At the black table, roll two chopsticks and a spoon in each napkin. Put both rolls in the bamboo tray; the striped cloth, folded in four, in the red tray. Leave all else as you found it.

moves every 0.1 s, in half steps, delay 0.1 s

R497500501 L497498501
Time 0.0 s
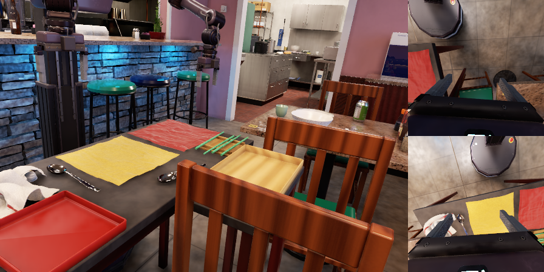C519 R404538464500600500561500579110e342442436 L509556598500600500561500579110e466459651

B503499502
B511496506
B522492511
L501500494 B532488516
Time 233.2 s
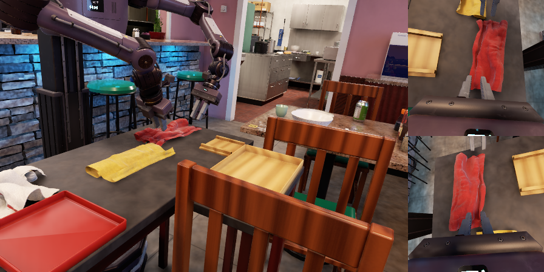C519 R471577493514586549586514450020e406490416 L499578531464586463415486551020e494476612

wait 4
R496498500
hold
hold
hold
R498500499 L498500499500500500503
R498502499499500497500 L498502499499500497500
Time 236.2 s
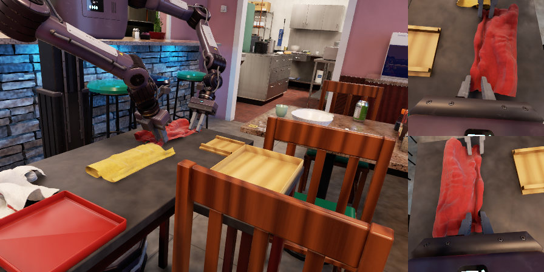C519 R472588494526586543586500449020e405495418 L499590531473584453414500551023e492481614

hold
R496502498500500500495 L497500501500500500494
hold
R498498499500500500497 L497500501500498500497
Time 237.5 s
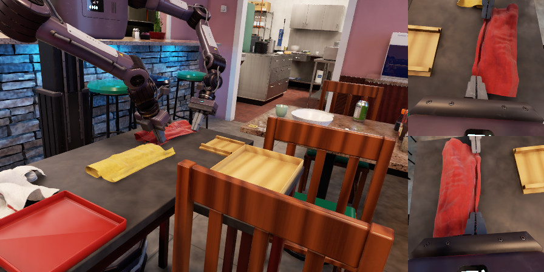C519 R472589493526587543586500449002e405495418 L499590531473584453414500551002e492481615

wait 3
R496496498 L497498501
R496494500 L496494500
R497488501 L496486500
R496482500 L495478502
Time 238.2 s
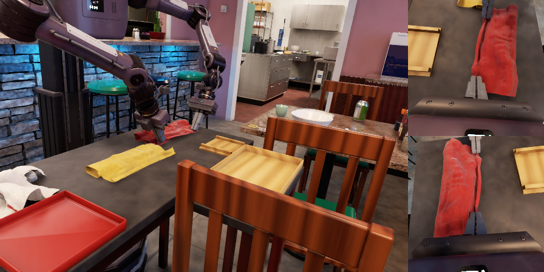C519 R472588494526587543586500449002e404495417 L498589531473584453414500551002e492481615

R493476501 L492474503
R491472505 L490472502
R489472504 L487470503502500501500
R488474505 L486472506
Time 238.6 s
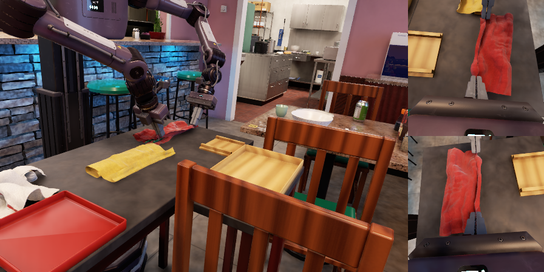C519 R471583494526587543586500449002e404493416 L497584532473584453414500550002e490478618

R485476508503500499500 L485474508
R485476508 L482474509
R485476508 L483474507501502498500
R484476510 L485476508
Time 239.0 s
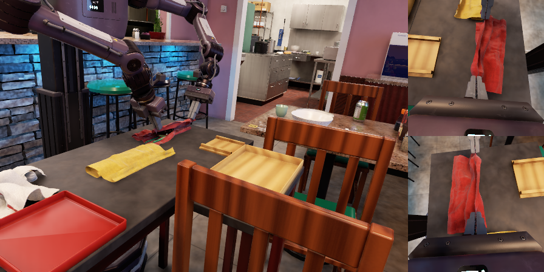C519 R468578496526586544586500449002e402491414 L494578534473584454414500551002e488476622

R482480509501500498500 L482478509
R480482508 L479480512502500501500
R477484511503500499500 L476484513
R476486513 L475486514
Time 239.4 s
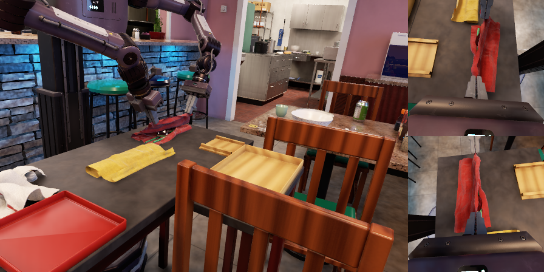C519 R464574498527586544586499449002e400490413 L490574536473585455414500551002e485473625

R476488513e497494496 L473486514
R476488513e497494496 L474486512
R479490512501500498500e495498497 L477488511
R481492511 L479490510
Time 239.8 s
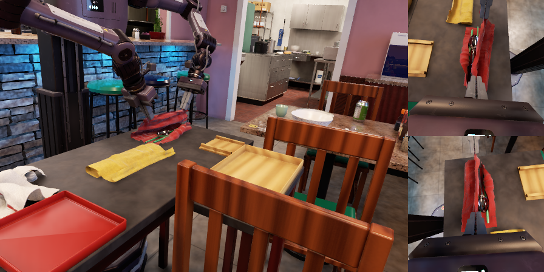C519 R460571501527585545586500449002e398489412 L485571539473585455414500551002e481471629

R488494505 L486492506
R493496501 L492496503
R496498500 L496498503
hold
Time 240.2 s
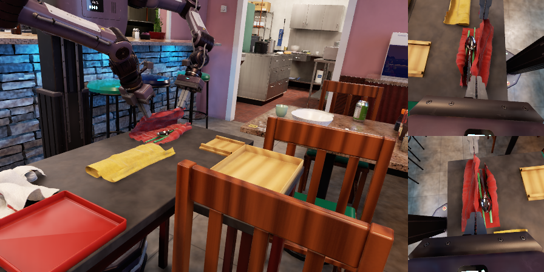C519 R458570502527585545586499449002e397489412 L483570541473585455414499551002e479471631

hold
hold
hold
hold
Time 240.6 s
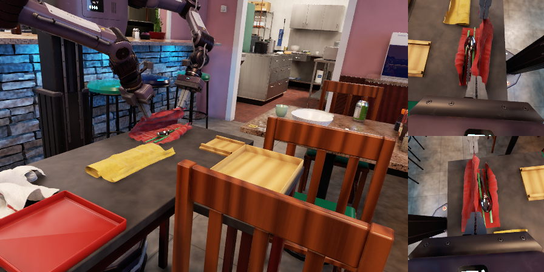C519 R458570502527585545586499449002e397489412 L483570541473585455414499551002e479470632

hold
hold
hold
hold
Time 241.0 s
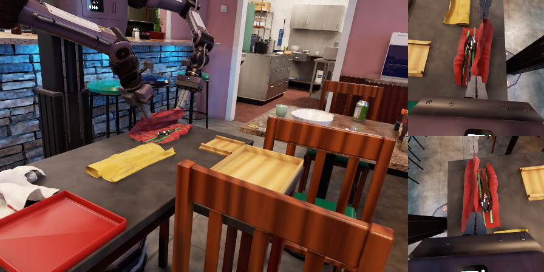C519 R458570502527585545586500449002e397489412 L483570541473585455414499551002e479470632

hold
hold
hold
hold
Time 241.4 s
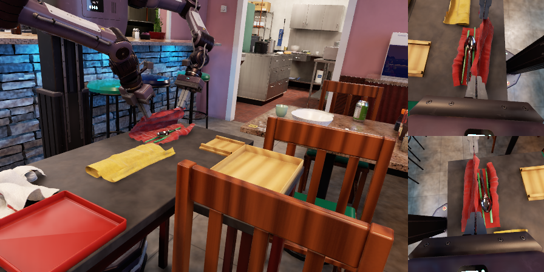C519 R458570502527585545586500449002e397489412 L483570541473585455414499551002e479470632

hold
hold
hold
hold
